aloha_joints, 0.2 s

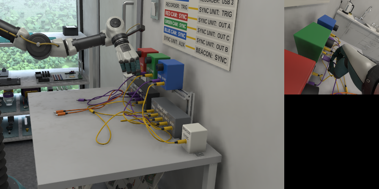R joints 53 31 49 -22 -89 91, 530 -646 149, 20 -16 -97, -37 -92 8, 0, tips 17 38 107, 19 54 108, 7 45 62, -10 43 56, -22 42 51. Torso joints 318. Base. Camera -246 -1630 494, 60 73 -31, 78 -63 3
[0.931, 0.549, 0.858, -0.378, -1.558, 1.592, 0.00, 0.017, 0.038, 0.107, 0.019, 0.054, 0.108, 0.007, 0.045, 0.062, -0.010, 0.043, 0.056, -0.022, 0.042, 0.051, 0.318, 0.000, 0.000, 0.000]

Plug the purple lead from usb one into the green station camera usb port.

[0.952, 0.544, 0.826, -0.389, -1.543, 1.594, 0.00, 0.018, 0.045, 0.103, 0.020, 0.048, 0.105, 0.007, 0.045, 0.062, -0.011, 0.044, 0.055, -0.021, 0.041, 0.051, 0.318, 0.000, 0.000, 0.000]
